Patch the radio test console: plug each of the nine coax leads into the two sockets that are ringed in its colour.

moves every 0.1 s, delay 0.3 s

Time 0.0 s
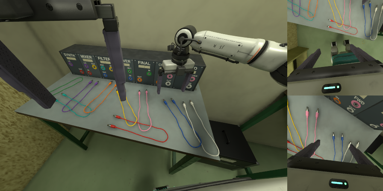C546 R538592348500600500599500514128e597529302 L473537282500600500599500514128e404482255 E492545

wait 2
L503501499499499499500
L507502497498499496500
L512503494497498494500
L516504492495496491500
L521504490493495489500e495506503
L525503488491494487500e495506503
L530500486489492485500e493509504
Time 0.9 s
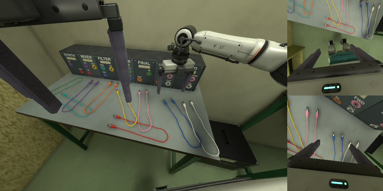C546 R538592348500600500599500514128e597529302 L477538280507600496598494517128e404483256 E492545

L533497484487490483500e492511505
L535492483485489482500e491512505
L538487484483487480500e490514506
L539481486480484479500e489516506
L538475489477482479500e489517506
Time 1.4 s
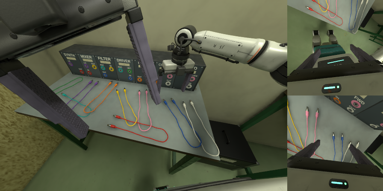C546 R538591348500600500599500514128e597529302 L493538273536591480589472535128e401488258 E492545

L536468494474481479500e488518505
L534463502470479479500e488520505
L529459511467477479500e487521504
L523458521464476480500e487522504
L516459533461475481500e487523503
